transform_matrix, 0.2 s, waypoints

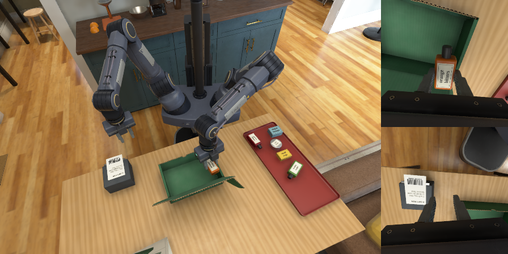R 414 -320 212, -2 0 -100, -49 87 1, 35. L 508 33 128, 12 7 -99, -48 88 1, 39. Base. Camera 915 -4 901, -62 -5 -78, 0 100 -6
right matrix: -0.870 -0.493 -0.019 0.414 -0.493 0.870 0.002 -0.320 0.015 0.011 -1.000 0.212; gripper: 0.035
left matrix: -0.869 -0.481 0.115 0.508 -0.475 0.877 0.072 0.033 -0.136 0.008 -0.991 0.128; gripper: 0.039
base: 0.000 0.000 0.000

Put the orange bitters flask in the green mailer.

right matrix: -0.869 -0.495 -0.019 0.415 -0.495 0.869 0.001 -0.320 0.016 0.011 -1.000 0.212
left matrix: -0.923 -0.362 0.129 0.536 -0.358 0.932 0.051 -0.020 -0.139 0.001 -0.990 0.125; gripper: 0.034
